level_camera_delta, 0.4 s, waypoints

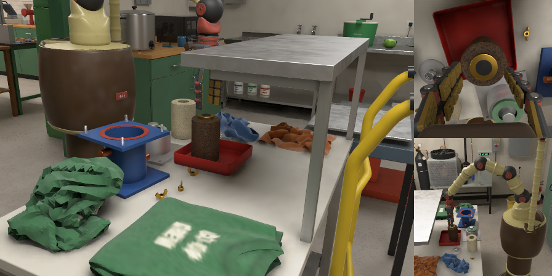R 7 283 1174, 0 100 0, -58 0 -81, 70. Camera 483, 1 33 94, 100 -3 0

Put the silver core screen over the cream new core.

R499531498500500501460
